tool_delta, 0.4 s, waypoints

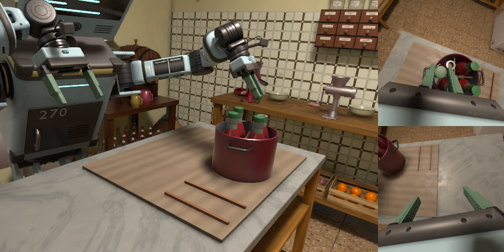R -250 153 671, 52 82 -25, -44 0 -90, 105. L 227 155 882, 50 82 -28, -49 0 -87, 28. Base. Camera 393, 2 30 95, 100 -6 0

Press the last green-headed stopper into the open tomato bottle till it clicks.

R500500500 L508513510500500500472
